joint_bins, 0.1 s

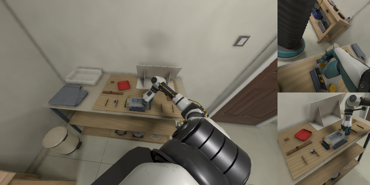R joints 9 50 87 86 -92 -83, 376 -417 79, 1 0 -100, 12 99 0, 14, tips 15 33 124, 25 63 125, 5 62 125, -10 43 56, -22 41 51. Torso joints 414. Base. Head -39 45. Camera 57 -58 719, 54 -44 -72, -63 -78 0

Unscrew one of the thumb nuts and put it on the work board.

134 124 124 122 117 119 0 128 126 128 128 128 128 128 129 128 128 128 128 128 128 128 128 128 128 128 128 128
